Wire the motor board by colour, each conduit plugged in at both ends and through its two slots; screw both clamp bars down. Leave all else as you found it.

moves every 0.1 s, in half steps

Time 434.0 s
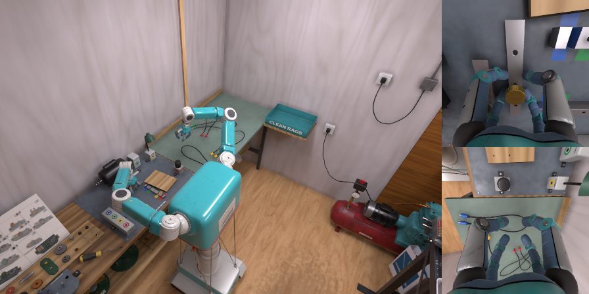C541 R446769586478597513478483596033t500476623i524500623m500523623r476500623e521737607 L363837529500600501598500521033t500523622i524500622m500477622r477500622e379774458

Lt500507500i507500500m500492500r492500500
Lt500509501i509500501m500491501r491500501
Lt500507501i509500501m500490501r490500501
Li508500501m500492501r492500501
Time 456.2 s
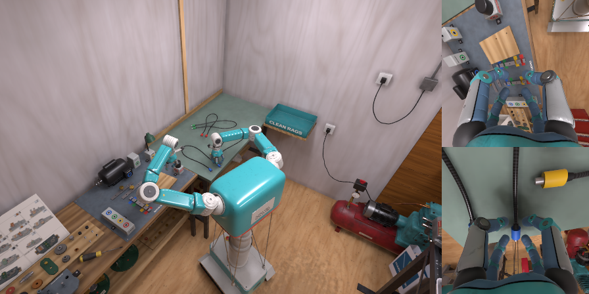C541 R506835595507599492600493495034t500476623i524500623m500524623r476500623e573780617 L432767519484597519598517492034t500524623i523500623m500476623r476500623e421741444

R499520502
R502514501
R501508498
hold
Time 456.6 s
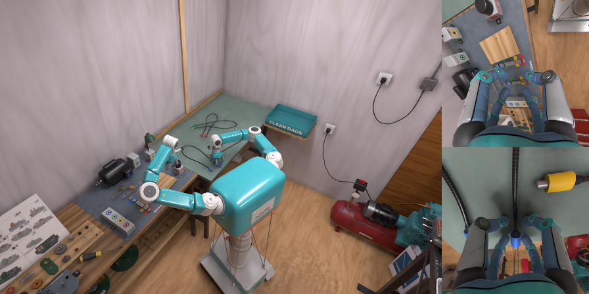C541 R506838595507599492600493495034t500476623i524500623m500524623r476500623e573782617 L432767519484597519598517492034t500524623i523500623m500476623r476500623e421741444

R501500498
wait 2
R501496498
Rt500505500i496500500m500496500r504500500
R501498498t500513500i488500500m500488500r512500500
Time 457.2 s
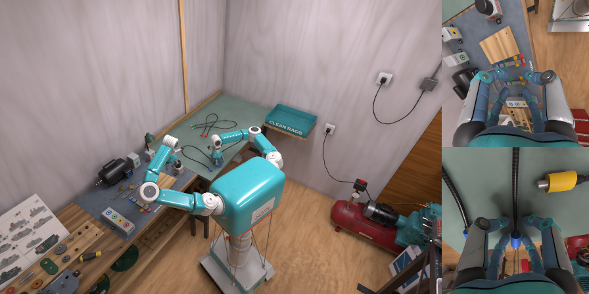C541 R506838595507599492600493495033t500477623i523500623m500524623r476500623e573782617 L432767519484597519598517492034t500524623i523500623m500476623r476500623e421741444

R501500498i488500500m500488500r512500500
R501502498t500507500i492500500m500492500r508500500
Rt500502496i494500495m500491494r509500494
Rt500516490i478500486m500472484r528500484
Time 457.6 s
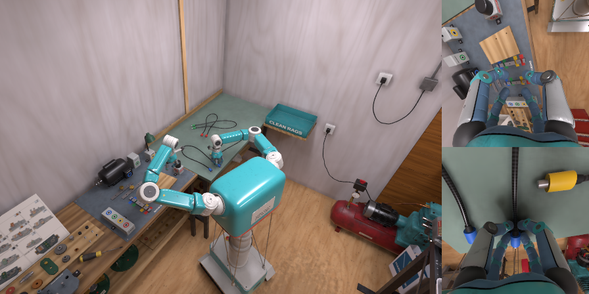C541 R506838595507599492600493495019t500487623i514500623m500520625r481500625e573782617 L432767519484597519598518492034t500524623i523500623m500476623r476500623e421741444

Rt500524484i468500476m500462473r538500473
Rt500524485i469500477m500462473
Rm500462474r537500474
Rm500463474
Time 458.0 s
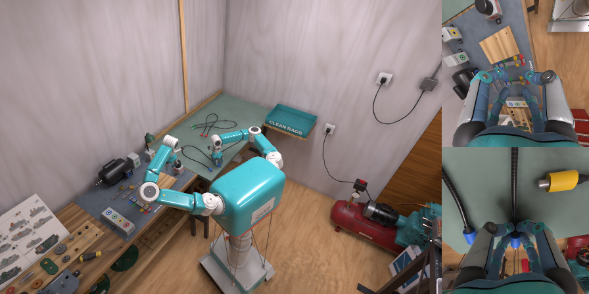C541 R506838595507599492600493495014t500490622i511500621m500518623r482500623e573782617 L432767519484597519598517492034t500524623i523500623m500476623r476500623e421741444

hold
R500498500
R500486500
R499476504e502480501
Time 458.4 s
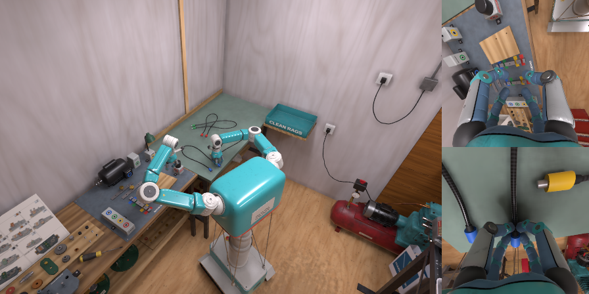C541 R506837595507599492600493495014t500490622i511500621m500518624r482500624e573782617 L432767519484597519598517492034t500524623i523500623m500476623r476500623e421741444

R500478516
R498486527
R497492534
R496496539
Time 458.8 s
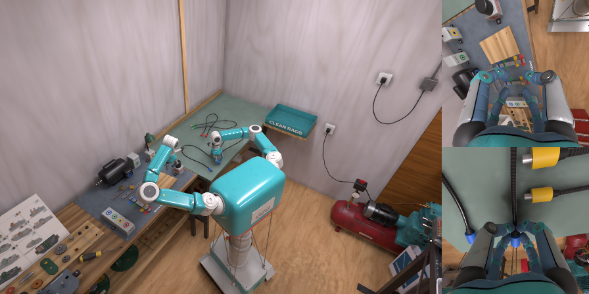C541 R506835600507599492600493495014t500490622i511500621m500518624r482500624e573779617 L432767519484597519598517492034t500524623i523500623m500476623r476500623e421740444

R499500536
R500504528
R500510518502500501500
R501516508t500521485i471500478m500463474
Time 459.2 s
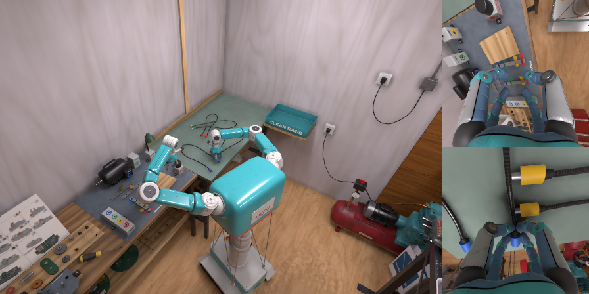C541 R505837607506600492600493496014t500490622i511500621m500518624r482500624e574780617 L432767519484597519598517492034t500524623i523500623m500476623r476500623e421740444

R500514503t500514491i479500486m500472483r528500483
R500510500t500499498i498500497m500490494r510500494
R501500498t500488501i512500502m500504499r496500499
R501490498t500486501i514500502m500506499r494500499
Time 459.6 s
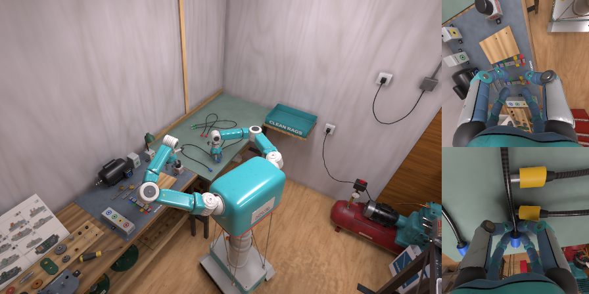C541 R505838607506600493600493496022t500485622i514500621m500520623r480500623e574781617 L432767519484597519598517492034t500524623i523500623m500476623r476500623e421740444

R504476495t500486502i515500503m500506500r494500500
R508462491t500493501i508500502m500505500r495500500
R517458483t500499500i502500500m500502500r498500500
R523458475i499500500m500499500r501500500
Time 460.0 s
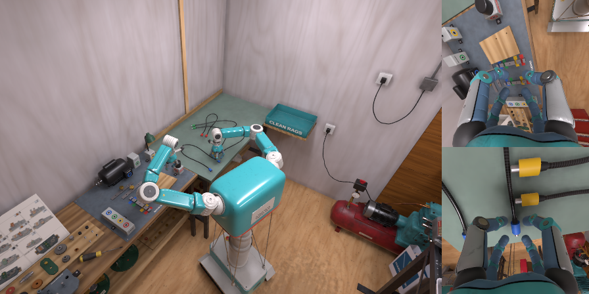C541 R508831605506600493600494495036t500475623i525500623m500525623r475500623e576778618 L432767519484597519598517492034t500524623i523500623m500476623r476500623e421741444

R526458472m500499500r501500500
R525460474t500501500r501500500
R515474482
R506488492
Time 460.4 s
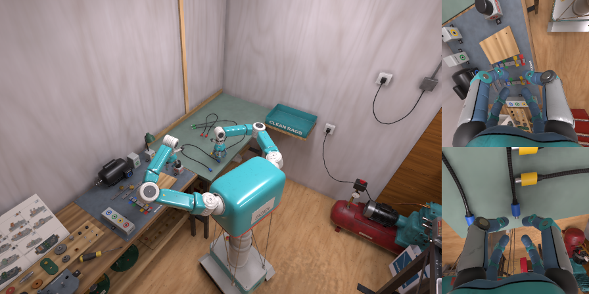C541 R512824600506600493600494495034t500476623i524500623m500524623r476500623e579774619 L432767519484597519598517492034t500524623i523500623m500476623r476500623e421740444

R503496497
hold
hold
R489514509498494499500
R478530520498490499500
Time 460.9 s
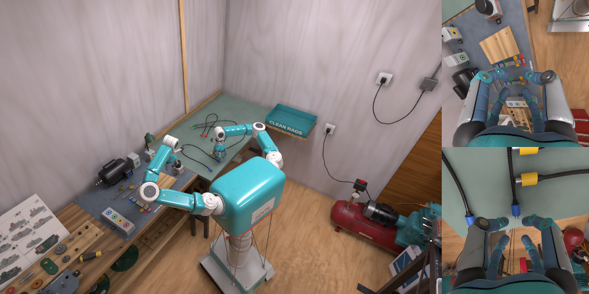C541 R511825601507599492600493497034t500476623i524500623m500524623r476500623e578775619 L433767519484597519598518492034t500524623i523500623m500476623r476500623e421740444

R472536524500488500500
R475536524502488501500
R483534517
R489532509500496500500e490508497
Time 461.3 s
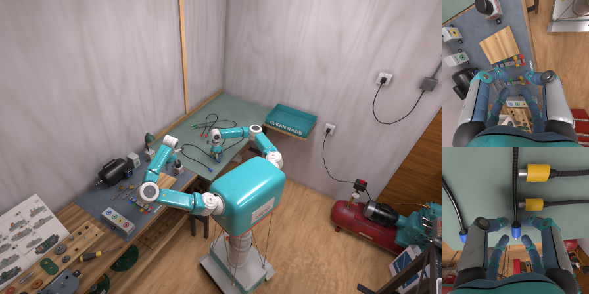C541 R505834606507599493600493505034t500476623i524500623m500524623r476500623e574780617 L432767519484597519598517492034t500524623i523500623m500476623r476500623e421740444

R496526505e494510498
R500518500e496508499
R501510498e500504500
Re500506500
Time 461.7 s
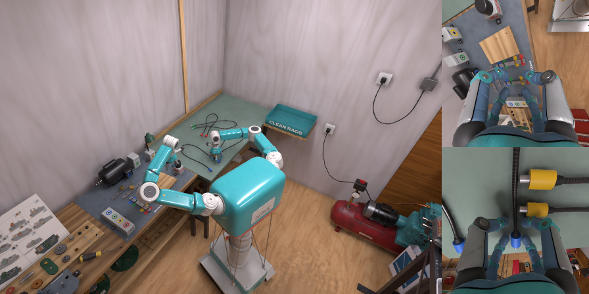C541 R505839607508599493600493506034t500476623i522500623m500524623r476500623e573781617 L433767519484597519598518492034t500524623i523500623m500476623r476500623e421741444

R500502500
Ri502500501
Ri503500501
Rt500499501
Rt500503501i498500501m500496500r504500500
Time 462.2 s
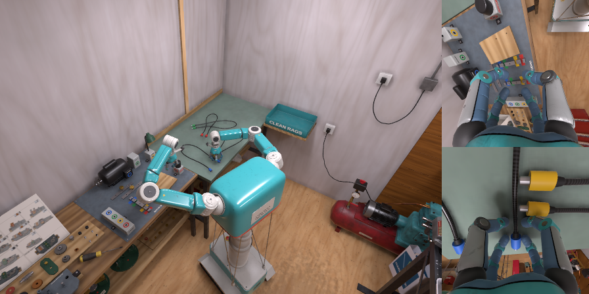C541 R505839607507599493600493506034t500477623i522500623m500524623r476500623e573781617 L432767519484597519598517492034t500524623i523500623m500476623r476500623e421741444

R501502498t500511501i489500501m500488500r512500500
Rt500512500m500488500
Ri491500500m500492500r508500500
Rt500505495i490500493m500487492r513500492
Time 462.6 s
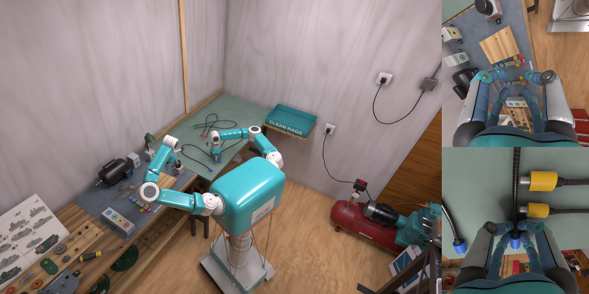C541 R505839607507599493600493506019t500487624i513500624m500520625r480500625e573781617 L432767519484597519598517492034t500524623i523500623m500476623r476500623e421741444

Rt500519489i474500483m500468481r532500481
Rt500525483i467500473m500461471r539500471
Ri469500477m500462474r538500474
Rt500521486
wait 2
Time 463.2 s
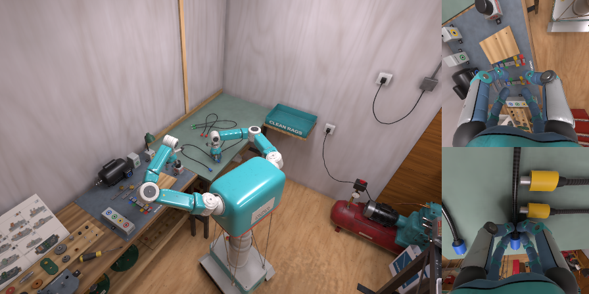C541 R505839607508599492600493506014t500490622i511500622m500518624r482500624e573781617 L432767519484597519598517492034t500524623i523500623m500476623r476500623e421741444

R501480498503508500500t500521485
R501458498506520500500
R498444499512542502500m500463473
R496442499520562501500
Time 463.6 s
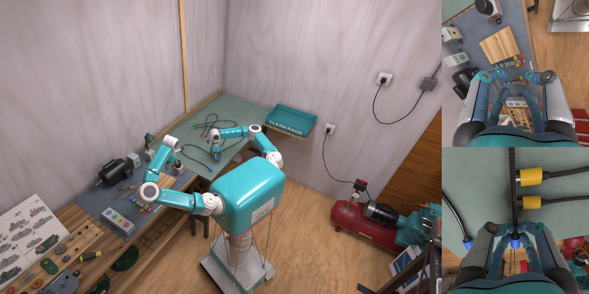C541 R504832607506600496599493488014t500490622i510500622m500518624r482500624e573777617 L432767519484597519598517492034t500524623i523500623m500476623r476500623e421741444

R494442500524578502500
R492442501526586503500
R492442501527588505500
R490444499526588509500e479456488
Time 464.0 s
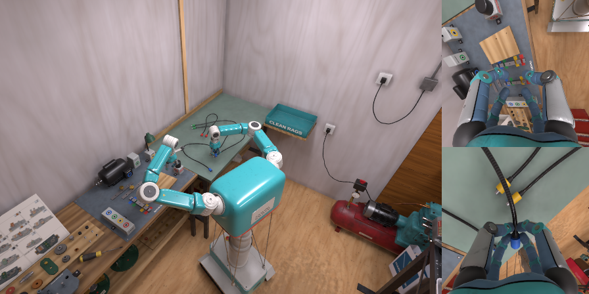C541 R503820608507599512574503432014t500490622i510500622m500518624r482500624e570769616 L432767519484597519598517492034t500524623i523500623m500476623r476500623e421741444

R490446499527588515500
R493446499527588517500
R493448499526588522500e486456486
R493446499526586525500e489446483
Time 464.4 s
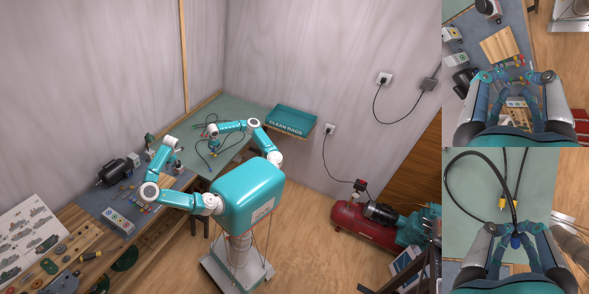C541 R501810608507596526523524406014t500490622i510500622m500518624r482500624e566760613 L432767519484597519598517492034t500524623i523500623m500476623r476500623e421741444

R493446499527586530500e488444480
R493448499527584533500e489440475
R494446500526582535500r538500473e489446475
R494446500526580537500e490444471
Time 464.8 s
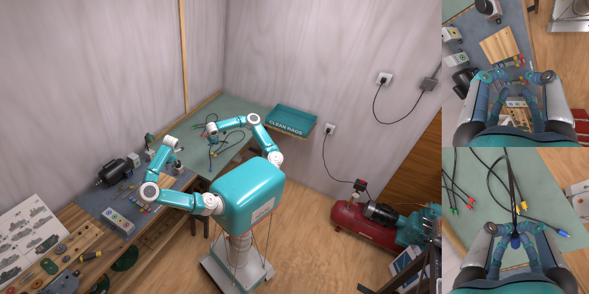C541 R499797609507590543449540424014t500490622i511500622m500517624r482500624e564747608 L432767519484597519598517492034t500524623i523500623m500476623r476500623e421741444

R493446499527580543500e488452471
R493446499527578546500e490454471
R494448500527576549500e493452468
R494450500525568547500e492464472
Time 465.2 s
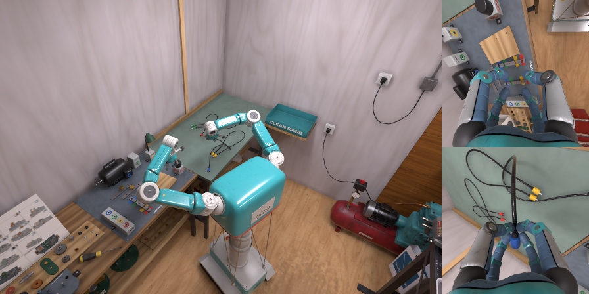C541 R497786610507582557406525475014t500490622i511500622m500517624r482500624e562736601 L432767519484597519598517492034t500524623i523500623m500476623r476500623e421741444

R497468497516542531500e494484485
R500488497
R503496500502502501500
hold
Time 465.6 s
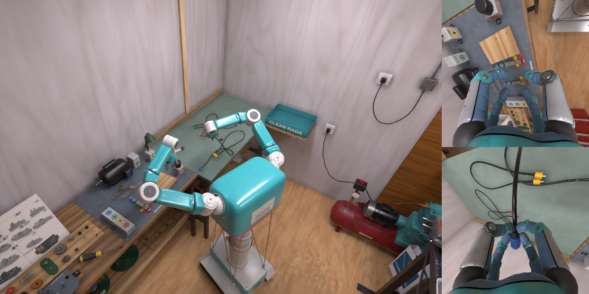C541 R496782610507578562401513495014t500490622i511500622m500517624r482500624e561734599 L432767519484597519598517492034t500524623i523500623m500476623r476500623e421741444

R501498498
hold
R500494500500504503500
R498476499511528525500e498474480
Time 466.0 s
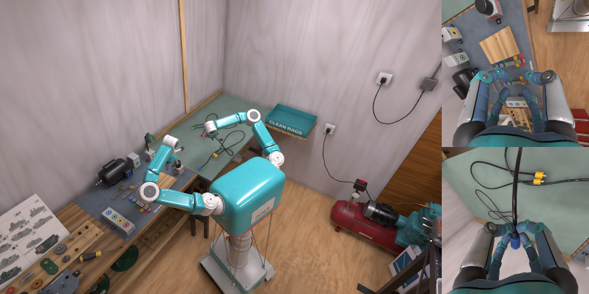C541 R496782610507578562401512496014t500490622i511500622m500518624r482500624e561734599 L432767519484597519598517492034t500524623i523500623m500476623r476500623e421741444

R494456498523554548500e496460468
R493446496527564559500e491464467
R493446499525564563500e494462461
R493446502526562566500e495466462
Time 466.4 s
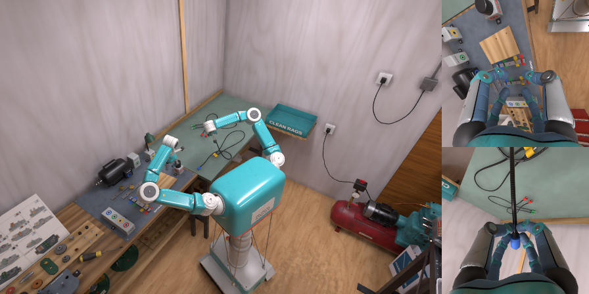C541 R494771611507568573412469537014t500490622i511500622m500518624r482500624e560725592 L432767519484597519598517492034t500524623i523500623m500476623r476500623e421741444

R494444500527556567500e495476472
R494438500526544566500e504478480
R494430500525526563500
R494414500526502556500
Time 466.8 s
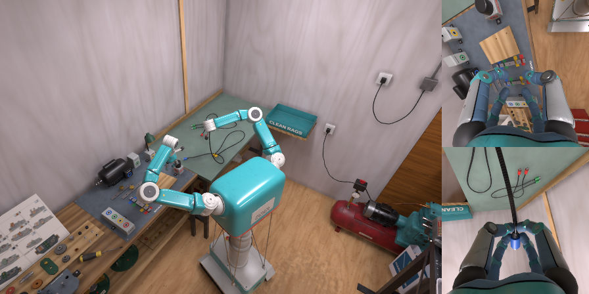C541 R493758611501555584454426549014t500490622i511500622m500518624r482500624e562720587 L432767519484597519598517492034t500524623i523500623m500476623r476500623e421741444

R496400499528480547500
R497388500529462540500
R496384502531450534500
R497382503531448534500
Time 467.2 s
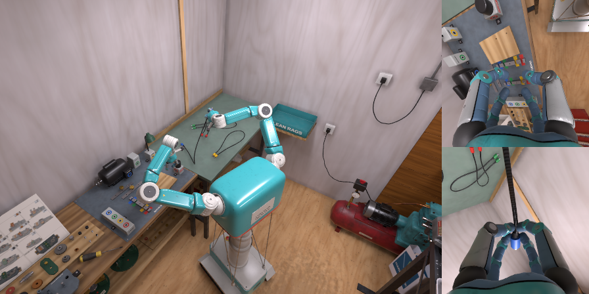C541 R490734612464530588473406521014t500490622i511500622m500518624r482500624e578714589 L432767519484597519598517492034t500524623i523500623m500476623r476500623e421741444

R497386503529452537500
R495392503525460545500
R495398503521466549500e548516524
R496406502515474554500e529516519
